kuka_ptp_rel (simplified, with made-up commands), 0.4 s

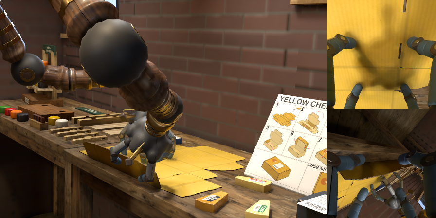R joints 88 55 -129 110 81 -37 -55, 491 -151 87, 22 71 -67, 20 64 74, 100, tips 0 -60 179, 60 0 179, 0 60 179, -60 0 179. L joints 9 27 -36 71 16 -93 -20, 700 90 21, 0 0 -100, -72 70 0, 146, tips 0 83 179, 82 -1 179, 0 -83 179, -83 0 179. Torso joints 543. Base. Camera -274 -1224 452, 61 77 -16, 79 -62 4

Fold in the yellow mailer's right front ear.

R: PTP_REL {A1 -2.08, A2 -0.06, A3 2.52, A4 -1.50, A5 2.42, A6 -1.20, A7 -1.88}
R: GRIP(100.4)
L: PTP_REL {A1 -0.01, A2 0.02, A3 0.01, A4 -0.05, A5 0.01, A6 0.02, A7 0.00}
L: GRIP(146.1)
L: SET_index({index_x 1.1, index_y 0.7, index_z 0.0})
L: SET_ring({ring_x 1.0, ring_y 0.3, ring_z -0.8})
